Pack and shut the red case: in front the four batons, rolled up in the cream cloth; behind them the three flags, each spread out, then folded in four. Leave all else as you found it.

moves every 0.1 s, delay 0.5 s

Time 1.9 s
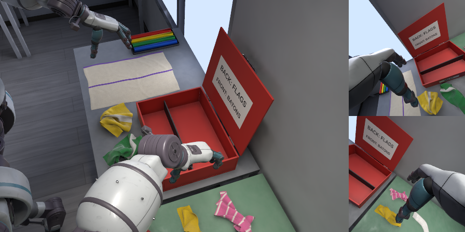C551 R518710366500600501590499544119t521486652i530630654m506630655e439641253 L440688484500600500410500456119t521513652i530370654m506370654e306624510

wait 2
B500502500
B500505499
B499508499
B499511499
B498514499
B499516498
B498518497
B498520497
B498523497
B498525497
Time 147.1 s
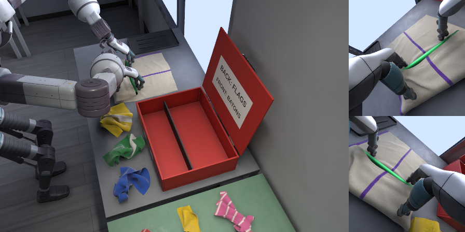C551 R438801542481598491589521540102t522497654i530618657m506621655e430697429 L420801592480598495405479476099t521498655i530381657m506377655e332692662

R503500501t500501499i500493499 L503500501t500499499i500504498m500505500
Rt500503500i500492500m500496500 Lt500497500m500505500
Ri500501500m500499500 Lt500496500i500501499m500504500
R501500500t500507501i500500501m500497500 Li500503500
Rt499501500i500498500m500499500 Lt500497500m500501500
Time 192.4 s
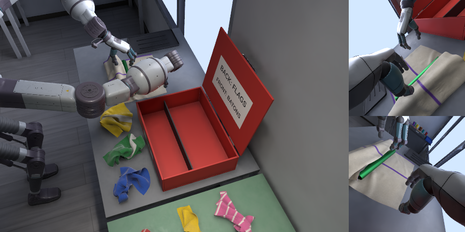C551 R485794551500600501468499595070t521513653i530603655m506603655e418726452 L431783576500600500400500502059t521482653i530402655m506402655e328684650

L520504524500519499500
L520505522500519499500
L520506522500519500500
L519508522499519500500
Rt500502500i500499500m500498500 L519508522499519500500e510532496
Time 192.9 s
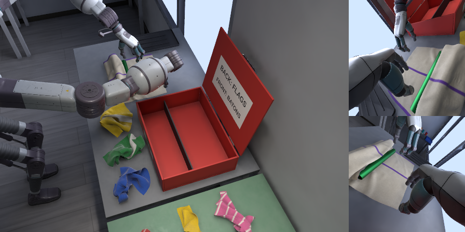C551 R485794551500600501468499595070t521513653i530603655m506603655e417726452 L441783587500600499406500534059t521482653i530402655m506402655e326686652

R499504501t500505500i500495500m500495500 L518510522500519499500
R497508502t500506500i500496500m500498500 L519510520500519499500
R496511502t500501500i500499500m500499500 L518513520500519500500
R496511502t500501500i500499500m500499500 L518515520500519500500
R496512502t500509499i500493499m500496499 L516519518500519500500
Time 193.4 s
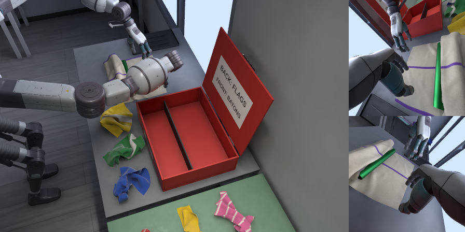C551 R485794551500600501468499595070t521513653i530603655m506603655e417726452 L451787599500600499422501562059t521482653i530402655m506402655e330701652

R495512503t500501500i500499500m500499500 L514521515500519499500
R495512503i500501500 L511524511501518499500e528520473
R496510502 L508526508501518500500e527517470
R498507501 L504518504501512500500
hold
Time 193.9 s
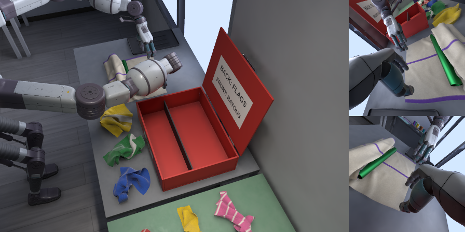C551 R484798552500600501468499595059t521519653i530597655m506598654e417729452 L460793609500600498446502584059t521482653i530402655m506402655e340716644

L500500501
hold
hold
hold
hold
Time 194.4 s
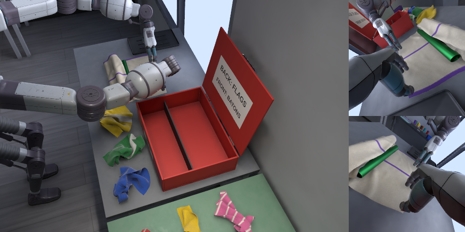C551 R482803553500600501468499595060t521518653i530598655m506599655e417731452 L463803612501600498467502595059t521482653i530402655m506402655e350724633

hold
R500500500
hold
hold
R502506499 L501505500
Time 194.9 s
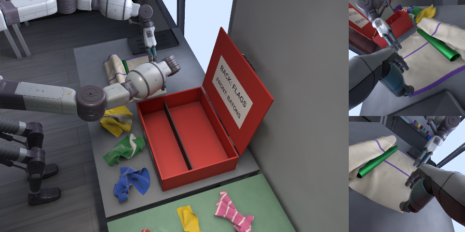C551 R482803553500600501468499595060t521518653i530598655m506599655e417731452 L463803612501600499467501594059t521482653i530402655m506402655e350724633

R502510499 L502510499
R502511500 L502511499
R501506501 L502506500
R500504500 L500503501
R499503500 L499503500
hold
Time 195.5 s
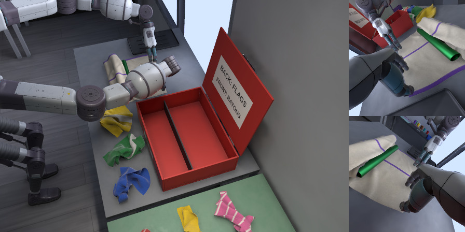C551 R482805552500600501468499595060t521518653i530598655m506599655e416732453 L463804612501600499467501594059t521482653i530402655m506402655e351725632

hold
hold
Lm500499500
Lt500501500
R500503500
